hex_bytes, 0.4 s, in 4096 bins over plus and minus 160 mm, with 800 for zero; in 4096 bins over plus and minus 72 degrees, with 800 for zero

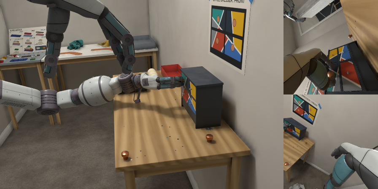R -110 122 458, 0 100 0, 99 0 10, 119, tips 21 -14 152, 30 130 154, 6 130 155. L 136 384 1064, 99 0 11, -10 34 93, 29, tips 21 -33 153, 34 -83 154, 9 -82 154. Base. Camera 536, -3 38 93, 100 7 0

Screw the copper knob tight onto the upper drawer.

8008008008008008000008008008008008008008008008008008008008008057F8D298027CB80080082D800800833801800800800
